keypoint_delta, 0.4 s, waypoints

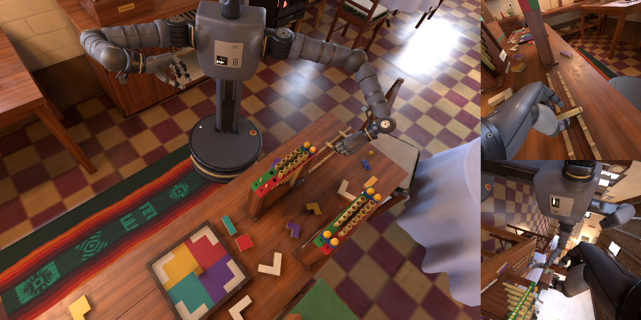R -143 609 687, 82 44 -37, 42 -2 91, 14, tips 15 27 124, 15 67 125, 6 43 74, -10 40 66, -21 39 60. L 519 931 684, -27 91 32, 77 0 64, 14, tips 15 -27 124, 15 -67 125, 6 -43 74, -10 -40 66, -22 -40 59. Base. Camera 1730, 7 84 53, 100 -8 0

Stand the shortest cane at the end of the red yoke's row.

R500500500498500496502500504t500500500i500500500m500500500r500500500l500499499 L500520500493501495506501506t500494500i500505500m500500500r500500500l500500499 B500500500
